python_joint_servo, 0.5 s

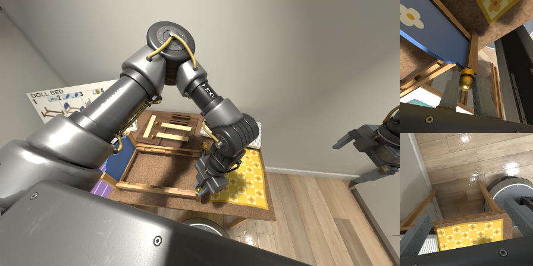R joints 127 54 -125 117 -78 17 47, 448 -397 242, 0 0 -100, -98 -18 0, 110. L joints 105 -9 -113 121 -65 25 -8, 270 61 136, -30 31 -90, -71 -71 0, 20. Torso joints 727. Base. Camera 123 20 638, 62 17 -77, 26 -97 0
right.servo_j([2.222, 0.950, -2.182, 2.040, -1.353, 0.297, 0.827])
right.gripper.move(0.110)
left.servo_j([1.825, -0.157, -1.971, 2.120, -1.134, 0.436, -0.145])
left.gripper.move(0.020)
torso.move(0.727)
base.move(0.000, 0.000, 0.000)

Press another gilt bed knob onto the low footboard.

right.servo_j([2.223, 0.950, -2.182, 2.039, -1.354, 0.299, 0.826])
left.servo_j([1.830, -0.150, -1.961, 2.131, -1.132, 0.435, -0.140])
left.gripper.move(0.000)
